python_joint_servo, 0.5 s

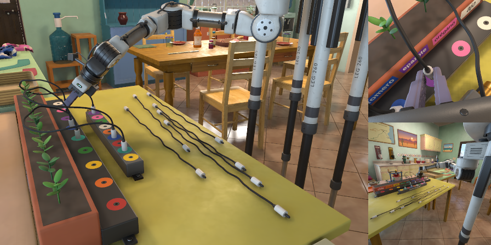R joints 50 96 -108 84 53 -62 84, 932 -185 97, 55 -39 -74, -57 -82 1, 14. Torso joints 673. Base. Camera 1079 862 434, -46 -80 -38, -87 49 1
arm.servo_j([0.872, 1.679, -1.878, 1.472, 0.933, -1.087, 1.471])
arm.gripper.move(0.014)
torso.move(0.673)
base.move(0.000, 0.000, 0.000)

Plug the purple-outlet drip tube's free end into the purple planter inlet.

arm.servo_j([0.869, 1.667, -1.880, 1.460, 0.922, -1.075, 1.475])
arm.gripper.move(0.000)
